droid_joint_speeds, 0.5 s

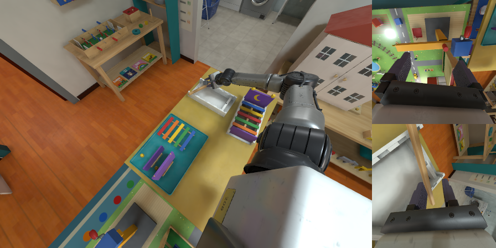R joints -30 71 7 87 -120 22 -64, 412 -674 136, 67 -15 -72, 66 -31 68, 36. L joints 12 78 -10 134 -98 95 29, 349 383 329, 8 -5 -100, -28 -96 2, 94. Torso joints 426. Base. Head -57 64. Camera 194 -52 794, 24 -36 -90, -84 -55 0

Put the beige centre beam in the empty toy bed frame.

[0.81, 0.08, -0.57, -0.42, 0.83, 0.79, -0.65, 0.62, 0.00, 0.00, 0.00, 0.00, 0.00, 0.00, 0.00, 0.00, 0.000, 0.000, 0.000, 0.000, 0.00, 0.00]
